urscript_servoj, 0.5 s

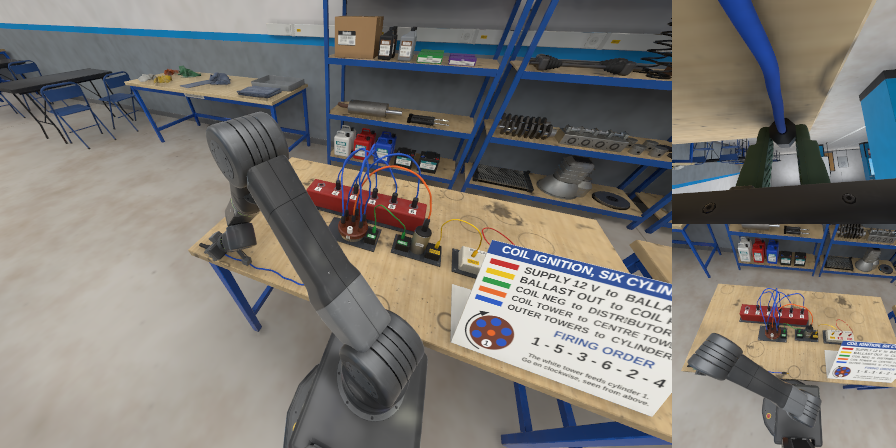R joints -67 54 81 111 19 55, 230 649 20, 0 81 -59, -100 1 0, 19. Torso joints 453. Base. Head 22 44. Camera -93 33 658, 67 26 -70, 37 -93 0
servoj([-1.1772, 0.9464, 1.4110, 1.9329, 0.3333, 0.9553])
rq_move(211)
set_torso([0.453])
set_base([0.000, 0.000, 0.0000])
set_head([0.3770, 0.7720])

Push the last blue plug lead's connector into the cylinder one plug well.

servoj([-1.1872, 0.8762, 1.4306, 1.8010, 0.3115, 1.1014])
rq_move(255)
set_base([0.000, 0.000, 0.0003])
